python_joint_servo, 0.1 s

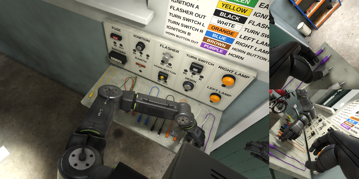R joints 9 70 -21 109 129 -47 -80, 442 -236 174, 24 44 -87, 21 85 49, 21, tips 13 23 104, 20 56 106, 5 56 105, -8 34 55, -18 33 50. L joints 60 26 -88 98 79 -50 -28, 410 -45 59, 0 0 -100, 8 100 0, 21, tips 13 -23 104, 20 -56 105, 5 -56 105, -8 -34 55, -18 -33 50. Torso joints 765. Base. Camera 86 69 868, 47 27 -84, 49 -87 -1
right.servo_j([0.151, 1.220, -0.365, 1.899, 2.250, -0.822, -1.400])
right.gripper.move(0.021)
right.move_thumb(0.013, 0.023, 0.104)
right.move_index(0.020, 0.056, 0.106)
right.move_middle(0.005, 0.056, 0.105)
right.move_ring(-0.008, 0.034, 0.055)
right.move_little(-0.018, 0.033, 0.050)
left.servo_j([1.054, 0.455, -1.529, 1.714, 1.377, -0.865, -0.497])
left.gripper.move(0.021)
left.move_thumb(0.013, -0.023, 0.104)
left.move_index(0.020, -0.056, 0.105)
left.move_middle(0.005, -0.056, 0.105)
left.move_ring(-0.008, -0.034, 0.055)
left.move_little(-0.018, -0.033, 0.050)
torso.move(0.765)
base.move(0.000, 0.000, 0.000)

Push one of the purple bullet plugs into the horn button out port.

right.move_index(0.020, 0.056, 0.105)
right.move_ring(-0.008, 0.034, 0.056)
left.servo_j([1.044, 0.447, -1.532, 1.695, 1.376, -0.857, -0.511])
left.move_ring(-0.009, -0.034, 0.055)
